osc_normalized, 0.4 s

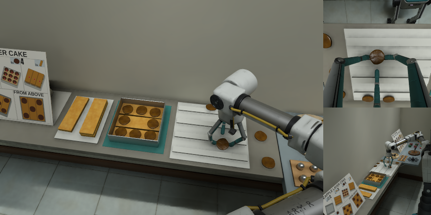R 528 -373 818, -1 0 -100, 53 84 -1, 53, tips 0 -34 199, 28 16 199, -28 16 199. Base. Camera 8 -210 1610, 64 9 -77, 11 -99 -2

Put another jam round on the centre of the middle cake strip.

[-0.006, 0.003, 0.010, 0.000, 0.000, 0.000, 0.43, 0.000, 0.015, 0.002, -0.012, -0.006, 0.001, 0.023, -0.011, -0.001, 0.000, 0.000, 0.000]
